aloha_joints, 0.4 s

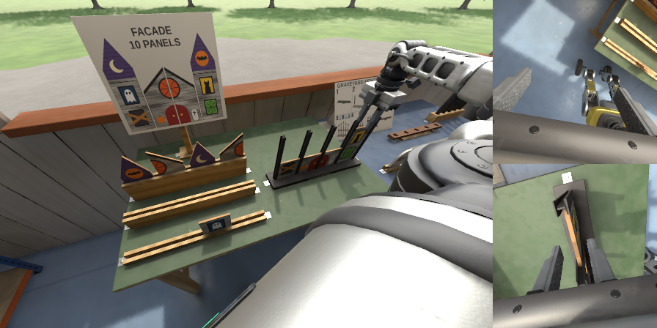R joints 77 97 -80 63 -87 88 -105, 259 -698 221, 0 0 -100, -95 32 0, 33. L joints 155 43 -127 72 -52 115 -158, 401 331 560, 0 0 -100, 0 -100 0, 110. Torso joints 478. Base. Head -37 47. Camera 104 -48 551, 55 -41 -73, -60 -80 0
[2.698, 0.750, -2.213, 1.254, -0.910, 2.014, -2.749, 1.00, 1.340, 1.702, -1.400, 1.106, -1.521, 1.529, -1.840, 0.30, 0.478, 0.000, 0.000, 0.000, -0.643, 0.821]

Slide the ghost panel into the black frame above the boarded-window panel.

[2.698, 0.750, -2.213, 1.253, -0.910, 2.014, -2.749, 1.00, 1.372, 1.787, -1.258, 1.417, -1.551, 1.695, -1.609, 0.30, 0.478, 0.000, 0.000, 0.000, -0.642, 0.821]
